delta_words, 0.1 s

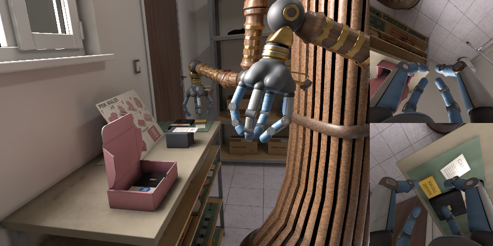R 53 384 1695, 0 100 0, -100 0 -8, 94, tips 0 -57 179, 57 0 179, 0 56 179, -57 0 179. L 154 213 673, -30 95 -9, 83 22 -51, 36, tips 0 28 179, 28 0 179, 0 -28 178, -28 0 179. Base. Camera 454, -2 25 97, 100 8 0

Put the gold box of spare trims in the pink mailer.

R right 6 down 8 ccw 9 open 1t500500500i500500500m500500500r500500500 L right 0 tipaway 0 open 1t500500500i500500499m500500500r500500500 B500500500
